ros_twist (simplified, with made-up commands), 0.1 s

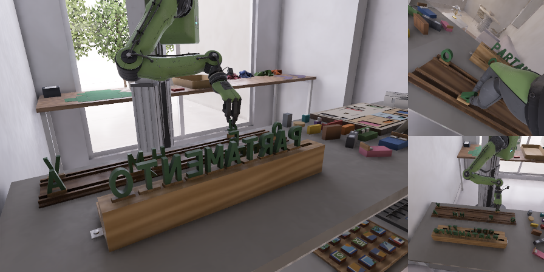R 317 -361 81, 0 -1 -100, 64 -77 1, 3, tips 15 33 124, 16 57 125, 6 44 72, -10 40 64. Base. Camera 385 -1235 321, -18 93 -32, 98 18 -3

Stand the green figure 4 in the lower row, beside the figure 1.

twist: {linear: {x: -0.079, y: -0.051, z: 0.087}, angular: {x: -0.24, y: 0.16, z: -0.26}}
gripper: {position: 0.000}
thumb: {thumb_x: 0.000, thumb_y: 0.000, thumb_z: 0.000}
index: {index_x: 0.000, index_y: 0.000, index_z: 0.000}
middle: {middle_x: 0.000, middle_y: 0.000, middle_z: 0.000}
ring: {ring_x: 0.000, ring_y: 0.000, ring_z: 0.000}
cmd_vel: {linear: {x: 0.000, y: 0.000}, angular: {z: 0.00}}
